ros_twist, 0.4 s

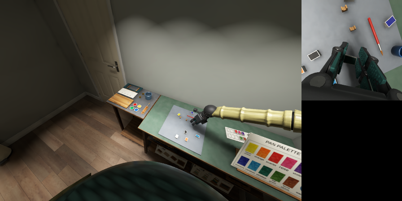R 744 -134 74, 20 20 -96, 68 -73 0, 29. Camera 127 31 824, 67 27 -69, 38 -93 0

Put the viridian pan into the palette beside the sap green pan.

twist: {linear: {x: 0.017, y: -0.223, z: 0.062}, angular: {x: -0.01, y: 0.00, z: 0.51}}
gripper: {position: 0.023}
